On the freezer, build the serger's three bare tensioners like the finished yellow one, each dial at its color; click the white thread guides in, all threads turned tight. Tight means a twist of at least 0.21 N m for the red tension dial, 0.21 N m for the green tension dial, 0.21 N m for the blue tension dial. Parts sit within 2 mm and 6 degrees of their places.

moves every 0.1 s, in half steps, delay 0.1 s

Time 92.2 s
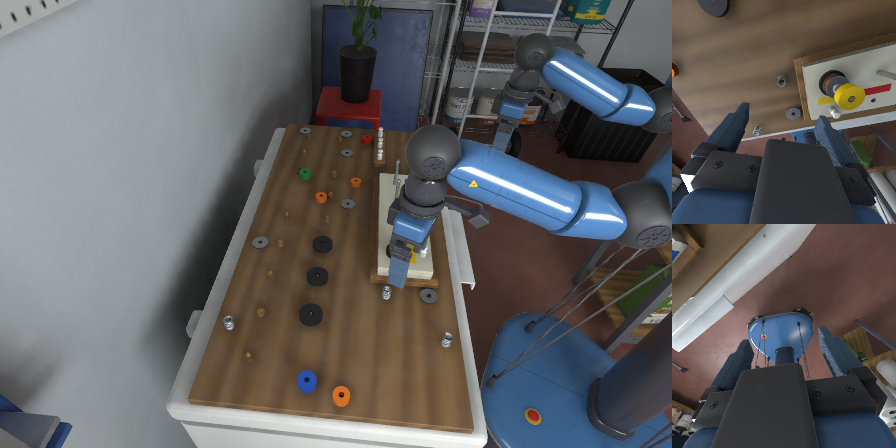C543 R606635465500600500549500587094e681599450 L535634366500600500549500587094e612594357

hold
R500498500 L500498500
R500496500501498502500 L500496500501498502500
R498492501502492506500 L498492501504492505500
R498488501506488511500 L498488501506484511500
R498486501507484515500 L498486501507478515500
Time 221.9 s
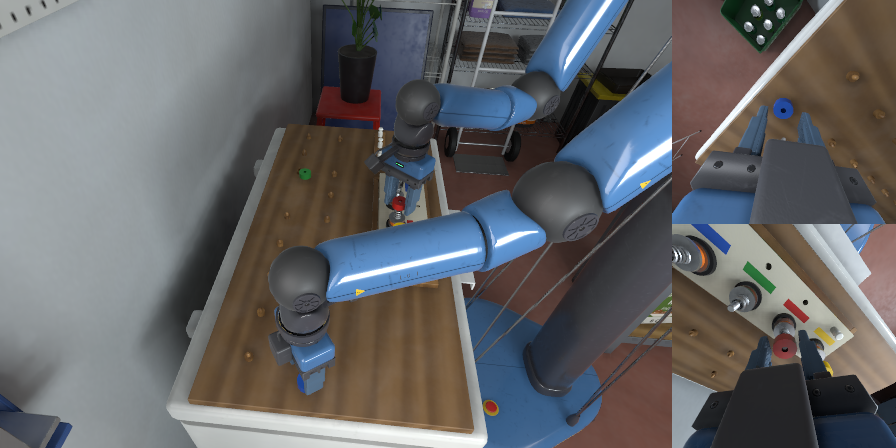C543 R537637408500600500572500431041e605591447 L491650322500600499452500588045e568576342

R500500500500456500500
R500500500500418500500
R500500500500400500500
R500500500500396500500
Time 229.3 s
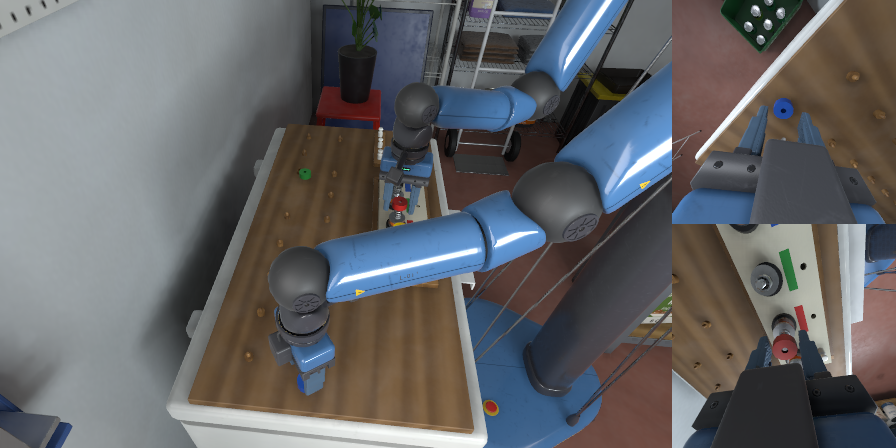C543 R537638408500600500599500488041e605591447 L492650322500600499452500588045e568576342

R500498500500392500500
R500498500500392500500
R500500500500392500500
R500500500500392500500
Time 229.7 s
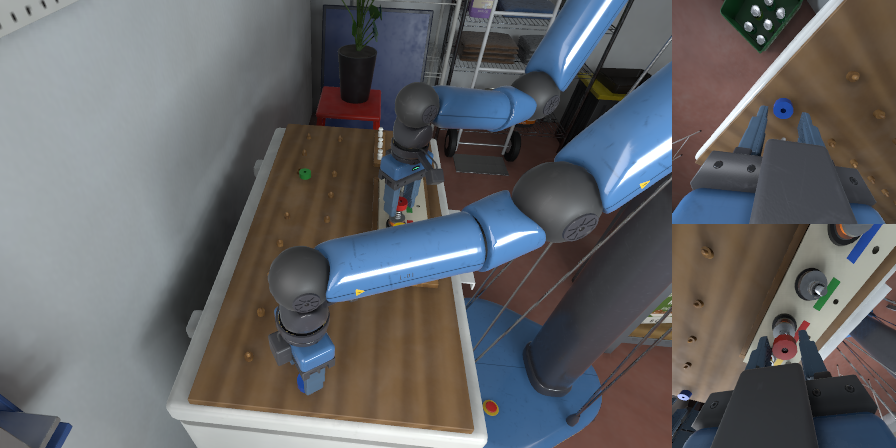C543 R536638408500600500576500565041e605591446 L492650322500600499452500588045e568576342

R500500500500392500500
R502500500500392500500
R502500500500392500500
R500498500500392500500
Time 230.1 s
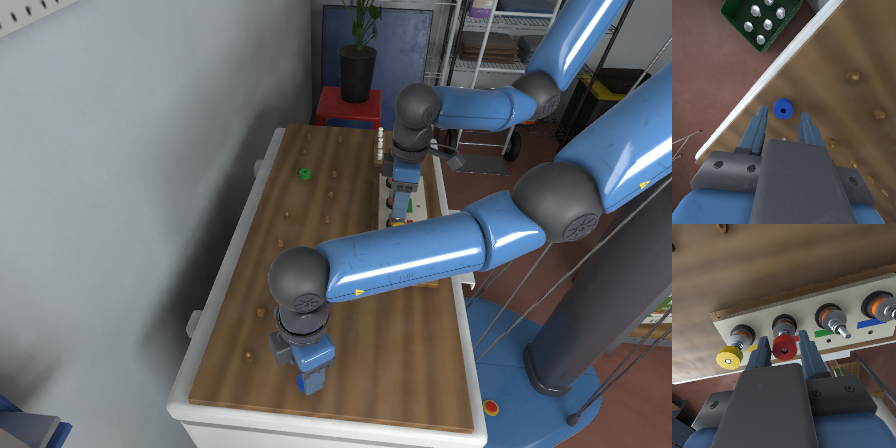C543 R536638408500600500505500600041e605591446 L491650322500600499452500588045e568576342

R500498500500392500500
R500500500500392500500
R500500502500392500500
R500500502500392500500
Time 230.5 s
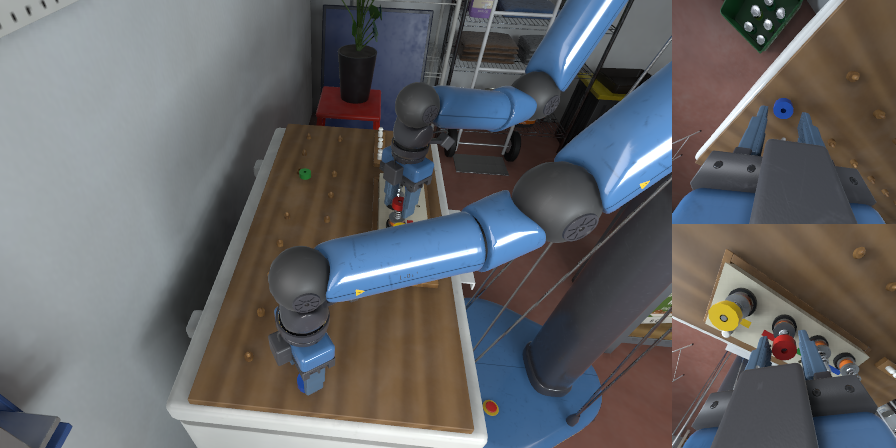C543 R536638408500600500430500572041e605591447 L492650322500600499452500588045e568576342

R502500500500392500500
R502500500500392500500
R500498500500392500500
R500498500500392500500
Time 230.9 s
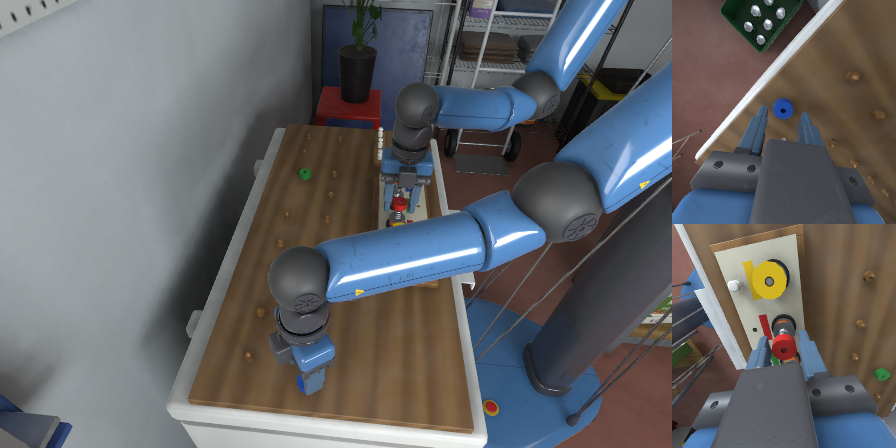C543 R536638408500600500400500498041e606592447 L492650322500600499452500588045e568576342

R500500500500392500500
R500500500500392500500
R500500500500400500500
R500498500500438502500
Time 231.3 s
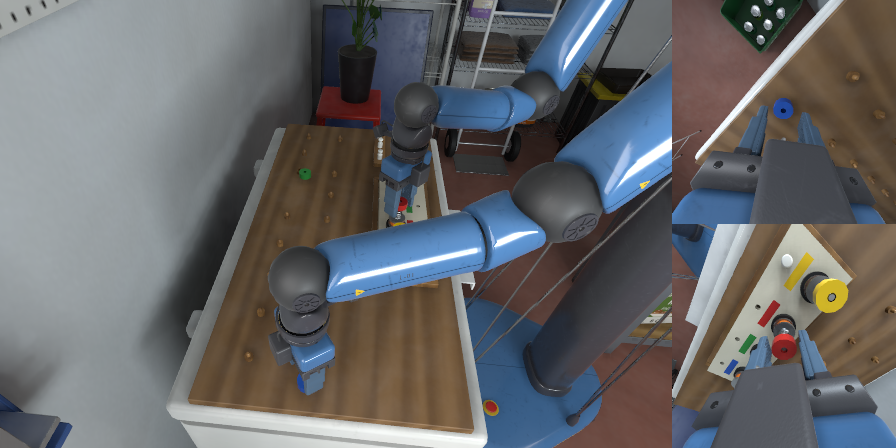C543 R536638408501600500433500426041e605591447 L492650322500600499452500588045e568576342

R500498500500478502500
R502500500500496500500
R502500500500500500480
hold
